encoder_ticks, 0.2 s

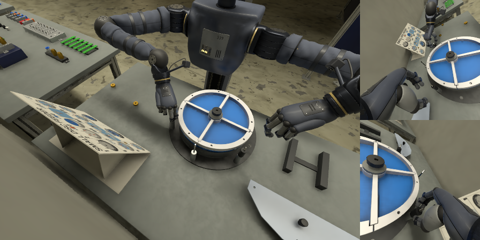R joints 93 38 -93 122 64 -58 48, 457 -13 108, 0 3 -100, 71 71 2, 21, tips 16 29 124, 24 66 125, 6 65 125, -10 43 56, -22 42 51. L joints 102 82 -79 105 119 -80 -33, 441 350 243, 1 0 -100, -50 87 0, 29, tips 15 -25 124, 23 -69 126, 6 -68 125, -10 -40 66, -21 -39 59. Torso joints 604. Base. Camera 815 230 641, -52 -30 -80, -51 86 1
3101,2477,984,3436,2781,1389,2591,21,16,29,124,24,66,125,6,65,125,-10,43,56,-22,42,51,3213,2986,1145,3246,3399,1134,1670,29,15,-25,124,23,-69,126,6,-68,125,-10,-40,66,-21,-39,59,604,0,0,2048

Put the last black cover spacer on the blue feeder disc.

3101,2477,985,3436,2781,1389,2592,29,16,25,124,24,69,125,6,69,125,-10,40,60,-22,41,54,3213,2986,1145,3246,3399,1134,1670,29,15,-24,124,23,-69,126,6,-69,125,-10,-41,65,-21,-39,59,604,0,0,2048
